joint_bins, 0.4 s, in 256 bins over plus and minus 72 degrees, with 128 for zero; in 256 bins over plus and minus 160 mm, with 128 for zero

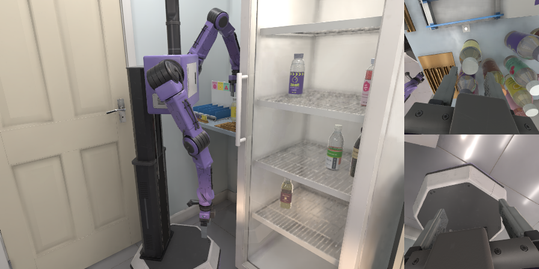R joints 28 -3 38 36 47 27 -91, 198 -93 469, 0 0 -100, -2 -100 0, 94. L joints 153 -4 -51 125 48 -52 63, 312 487 1078, 0 0 -100, 85 52 0, 50. Torso joints 840. Base. Camera 396 -1202 1341, -18 94 -30, 98 18 -2

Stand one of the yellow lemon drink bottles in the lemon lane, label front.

128 127 128 127 130 128 125 255 128 129 127 128 128 128 127 135 128 128 128 128
